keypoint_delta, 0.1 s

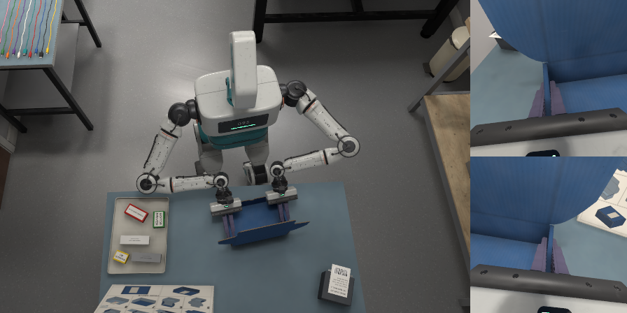R 21 1607 293, 17 54 -82, -97 -4 -23, 10. L 259 1622 351, 18 56 -81, -98 0 -22, 9. Base. Camera 1654, 2 92 39, 100 -2 0

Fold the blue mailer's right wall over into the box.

R500503501494500498512503503 L499507501510495500492494496 B500500500
